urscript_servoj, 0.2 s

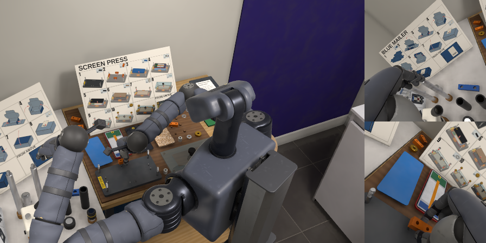R joints 78 11 -94 109 44 -107 117, 462 15 58, 0 -1 -100, 92 -38 0, 3, tips 15 34 125, 15 60 126, 7 45 62, -10 43 56, -22 42 51. L joints 85 78 -43 131 88 -100 49, 400 310 321, 0 0 -100, -100 0 0, 96, tips 15 12 123, 21 -106 124, 4 -106 125, -13 -107 122, -28 -104 102. Torso joints 638. Base. Camera -375 743 1311, 45 -57 -68, -74 -67 7
servoj([1.3553, 0.1877, -1.6388, 1.9107, 0.7695, -1.8736, 2.0447]) # right
rq_move(247) # right
set_thumb([0.015, 0.034, 0.125]) # right
set_index([0.015, 0.060, 0.126]) # right
set_middle([0.007, 0.045, 0.062]) # right
set_ring([-0.010, 0.043, 0.056]) # right
set_little([-0.022, 0.042, 0.051]) # right
servoj([1.4868, 1.3537, -0.7504, 2.2815, 1.5274, -1.7420, 0.8630]) # left
rq_move(0) # left
set_thumb([0.015, 0.012, 0.123]) # left
set_index([0.021, -0.106, 0.124]) # left
set_middle([0.004, -0.106, 0.125]) # left
set_ring([-0.013, -0.107, 0.122]) # left
set_little([-0.028, -0.104, 0.102]) # left
set_torso([0.638])
set_base([0.000, 0.000, 0.0000])

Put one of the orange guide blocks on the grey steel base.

servoj([1.3526, 0.1891, -1.6385, 1.9145, 0.7674, -1.8752, 2.0457]) # right
rq_move(255) # right
set_thumb([0.017, 0.050, 0.120]) # right
set_index([0.018, 0.045, 0.121]) # right
set_ring([-0.010, 0.043, 0.055]) # right
set_base([0.000, 0.000, -0.0001])
